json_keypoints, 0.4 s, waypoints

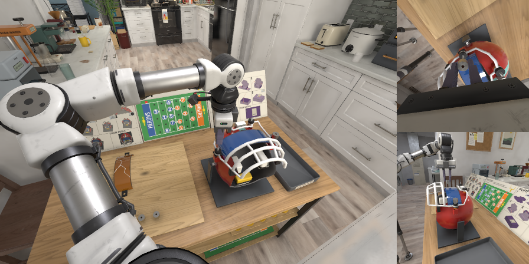R 569 -264 315, 0 0 -100, 90 -44 1, 24. Base. Head -25 43. Camera 245 -35 704, 66 -31 -68, -43 -90 0
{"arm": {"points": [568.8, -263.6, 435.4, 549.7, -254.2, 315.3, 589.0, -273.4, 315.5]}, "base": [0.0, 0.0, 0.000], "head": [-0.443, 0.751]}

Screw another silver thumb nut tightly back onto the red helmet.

{"arm": {"points": [568.5, -263.8, 430.4, 560.0, -259.5, 310.3, 578.2, -268.4, 310.4]}, "base": [0.7, 0.2, 0.000], "head": [-0.446, 0.750]}
